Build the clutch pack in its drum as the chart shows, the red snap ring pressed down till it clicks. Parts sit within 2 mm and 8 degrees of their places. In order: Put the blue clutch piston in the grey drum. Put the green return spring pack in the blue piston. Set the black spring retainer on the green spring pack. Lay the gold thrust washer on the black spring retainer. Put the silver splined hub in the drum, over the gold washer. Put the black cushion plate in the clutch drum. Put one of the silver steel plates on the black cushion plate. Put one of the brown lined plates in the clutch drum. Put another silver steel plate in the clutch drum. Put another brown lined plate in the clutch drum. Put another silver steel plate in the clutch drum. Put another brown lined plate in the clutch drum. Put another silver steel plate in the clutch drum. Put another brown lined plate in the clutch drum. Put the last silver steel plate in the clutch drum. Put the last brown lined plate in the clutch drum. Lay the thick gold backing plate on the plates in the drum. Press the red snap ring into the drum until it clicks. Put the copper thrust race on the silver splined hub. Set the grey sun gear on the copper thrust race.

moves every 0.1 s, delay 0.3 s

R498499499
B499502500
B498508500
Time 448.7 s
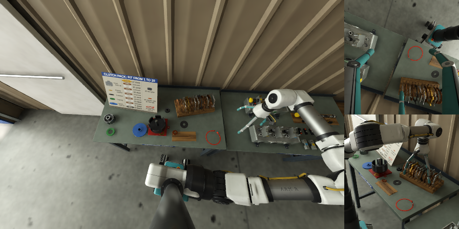C564 R624692327500600500402500521175t500404700i583548700m417548700e635607239

R498498499 B496518500
B494527500
B491536500
B489544500
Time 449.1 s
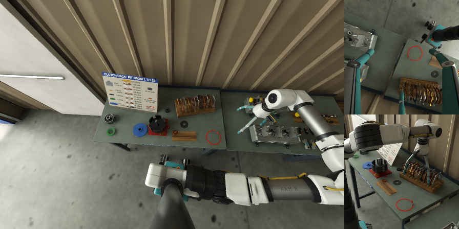C564 R623693327499600500402499521175t500404700i583548700m417548700e633607239

B487551500
B486557500
B485561501
B484566501
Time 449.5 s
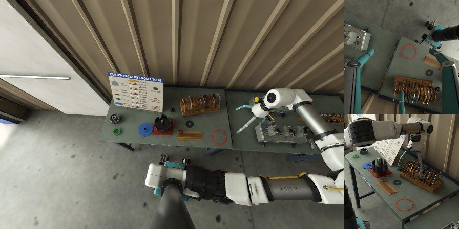C564 R621692327499600500402499521175t500404700i583548700m417548700e633606240

B483569500
B482571500
B482572500
B482572501
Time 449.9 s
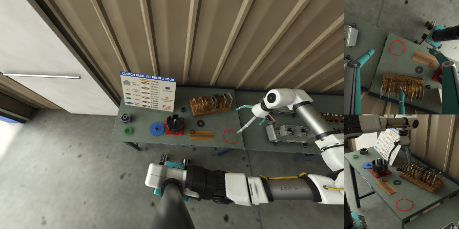C564 R622692327500600500402500521175t500404700i583548700m417548700e632606240

B483571500
B483569500
B484565500
B485560501
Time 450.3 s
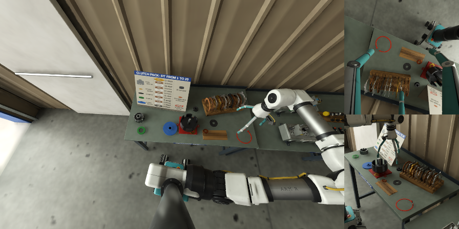C564 R623692327500600500402500521175t500404700i583548700m417548700e638606240

B487554500
B489548500
B490540500
B492532501
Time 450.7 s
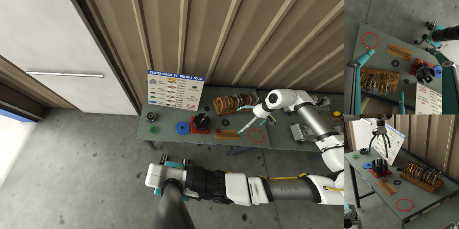C564 R625692327500600500402500521175t500404700i583548700m417548700e637607239

B494523500
B497514500
B499506500
hold
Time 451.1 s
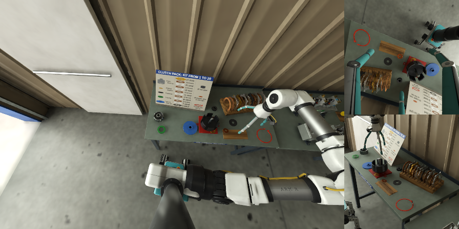C564 R626692327500600500402500521175t500404700i583548700m417548700e638608238

hold
hold
hold
hold
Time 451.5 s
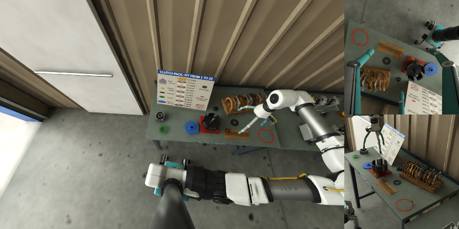C564 R626692327500600500402500521175t500404700i583548700m417548700e637608238

hold
hold
hold
hold
